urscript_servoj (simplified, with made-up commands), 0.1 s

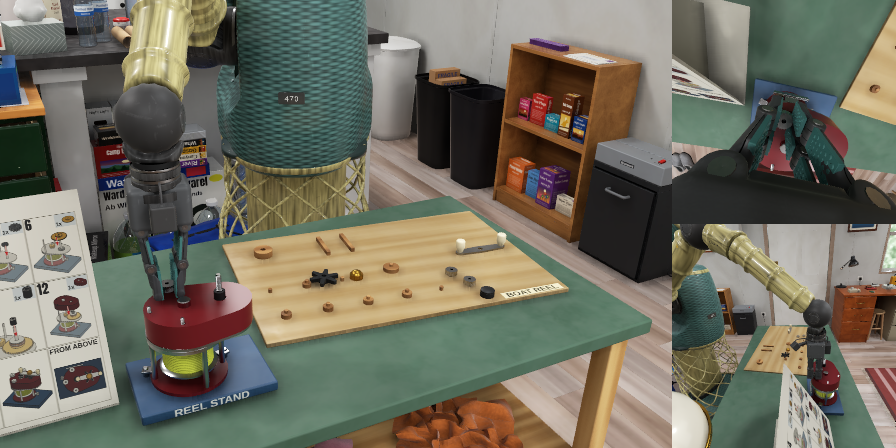R joints 128 -6 -1 74 5 -55 163, 913 -154 152, 0 0 -100, -32 95 0, 16. Torso joints 551. Camera 1755 49 631, -91 3 -42, 3 100 2
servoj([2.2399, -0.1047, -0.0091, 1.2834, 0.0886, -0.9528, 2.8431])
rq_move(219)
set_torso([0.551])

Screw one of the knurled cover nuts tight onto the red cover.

servoj([2.2417, -0.1050, -0.0089, 1.2854, 0.0890, -0.9527, 2.8430])
rq_move(196)
